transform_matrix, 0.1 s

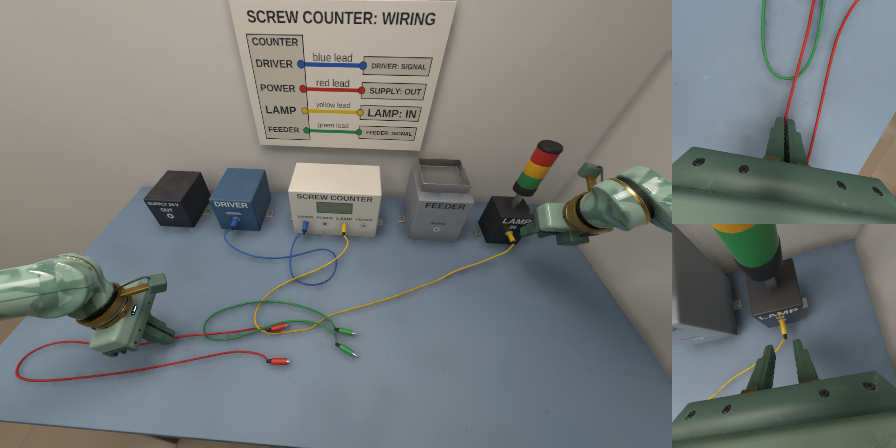R 583 -399 117, 49 0 -87, 0 -100 -1, 26. L 346 350 21, 5 -25 -97, -97 -22 1, 3. Base. Head 4 46. Camera 152 5 559, 69 5 -72, 6 -100 0
right matrix: 0.872 -0.001 0.490 0.583 -0.004 -1.000 0.005 -0.399 0.490 -0.006 -0.872 0.117; gripper: 0.026
left matrix: 0.217 -0.975 0.052 0.346 -0.942 -0.223 -0.251 0.350 0.256 0.006 -0.967 0.021; gripper: 0.003
base: 0.000 0.000 0.000
head: 0.065 0.802

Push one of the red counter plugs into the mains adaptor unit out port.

right matrix: 0.872 -0.001 0.489 0.583 -0.004 -1.000 0.004 -0.399 0.489 -0.006 -0.872 0.117
left matrix: 0.176 -0.984 0.040 0.348 -0.951 -0.180 -0.253 0.380 0.256 0.006 -0.967 0.026; gripper: 0.000
